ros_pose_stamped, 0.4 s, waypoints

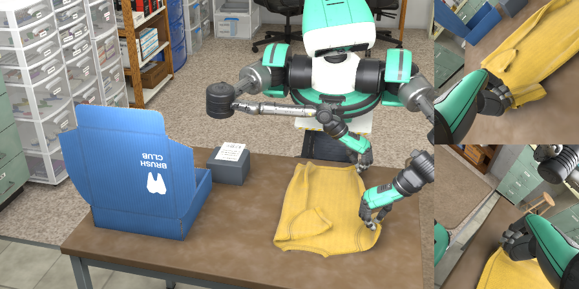R 347 111 30, -1 7 -100, 0 100 7, 0, tips 13 46 121, 22 54 125, 3 56 125, -13 50 122, -28 51 109. L 659 170 53, 0 0 -100, 1 100 0, 0, tips 15 -44 123, 20 -57 125, 3 -52 124, -13 -50 122, -28 -52 109. Base. Camera 1815 121 926, -83 -28 -49, -29 96 -5
right_pose: {position: {x: 0.3468, y: 0.1107, z: 0.0298}, orientation: {x: 0.001, y: -0.999, z: -0.034, w: 0.004}}
right_gripper: {position: 0.0000}
right_thumb: {thumb_x: 0.0132, thumb_y: 0.0460, thumb_z: 0.1214}
right_index: {index_x: 0.0218, index_y: 0.0538, index_z: 0.1252}
right_middle: {middle_x: 0.0026, middle_y: 0.0558, middle_z: 0.1247}
right_ring: {ring_x: -0.0126, ring_y: 0.0498, ring_z: 0.1221}
right_little: {little_x: -0.0277, little_y: 0.0510, little_z: 0.1089}
left_pose: {position: {x: 0.6591, y: 0.1696, z: 0.0527}, orientation: {x: -0.006, y: -1.000, z: -0.002, w: 0.001}}
left_gripper: {position: 0.0000}
left_thumb: {thumb_x: 0.0149, thumb_y: -0.0441, thumb_z: 0.1226}
left_index: {index_x: 0.0195, index_y: -0.0567, index_z: 0.1252}
left_middle: {middle_x: 0.0033, middle_y: -0.0521, middle_z: 0.1241}
left_ring: {ring_x: -0.0126, ring_y: -0.0499, ring_z: 0.1217}
left_little: {little_x: -0.0280, little_y: -0.0521, little_z: 0.1087}
base: {forward: 0.0000, left: 0.0000, turn_left: 0.000}

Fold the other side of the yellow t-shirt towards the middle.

right_pose: {position: {x: 0.3467, y: 0.1063, z: 0.0379}, orientation: {x: 0.001, y: -0.997, z: -0.078, w: 0.005}}
right_thumb: {thumb_x: 0.0203, thumb_y: 0.0759, thumb_z: 0.1035}
right_index: {index_x: 0.0193, index_y: 0.0334, index_z: 0.1152}
right_middle: {middle_x: 0.0043, middle_y: 0.0448, middle_z: 0.1195}
right_ring: {ring_x: -0.0125, ring_y: 0.0505, ring_z: 0.1220}
right_little: {little_x: -0.0276, little_y: 0.0509, little_z: 0.1089}
left_pose: {position: {x: 0.6585, y: 0.1384, z: 0.0772}, orientation: {x: -0.006, y: -1.000, z: -0.021, w: 0.001}}
left_thumb: {thumb_x: 0.0206, thumb_y: -0.0768, thumb_z: 0.1034}
left_index: {index_x: 0.0198, index_y: -0.0344, index_z: 0.1150}
left_middle: {middle_x: 0.0045, middle_y: -0.0439, middle_z: 0.1198}
left_little: {little_x: -0.0279, little_y: -0.0521, little_z: 0.1087}
base: {forward: 0.0000, left: 0.0001, turn_left: 0.000}
